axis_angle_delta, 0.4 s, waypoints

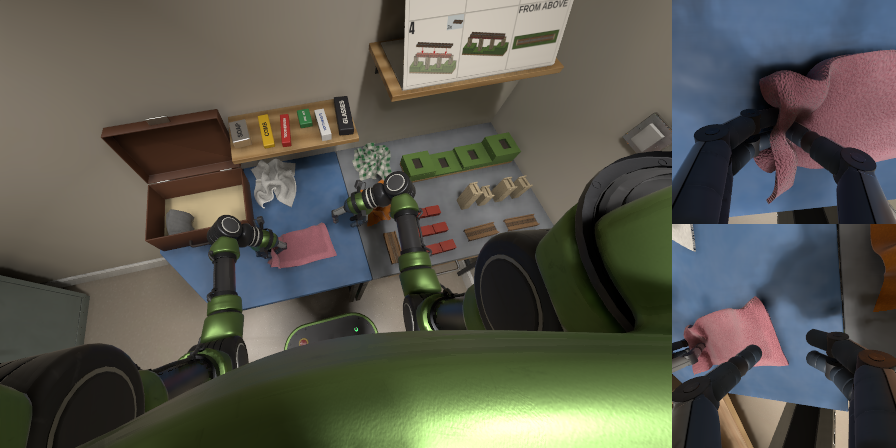R 462 -137 103, 6 35 -94, -14 -93 -35, 42, tips 0 -30 146, 12 29 147, -12 29 147. L 439 120 22, -1 -10 -99, -9 -99 10, 2, tips 0 9 142, 12 -10 145, -12 -10 145. Base. Camera 91 -15 939, 40 -10 -91, -24 -97 0

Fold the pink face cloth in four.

right position: -2.2 4.0 -2.0; rotation: -0.88 0.16 0.45 7.5; gripper: 4.3; thumb: 0.0 0.0 0.0; index: 0.0 0.0 0.0
left position: 0.0 0.0 -0.1; gripper: 0.0; thumb: 0.0 -1.9 -1.1; index: 0.0 1.5 -0.7; middle: 0.0 1.6 -0.8
base: 0.0 0.0 0.0
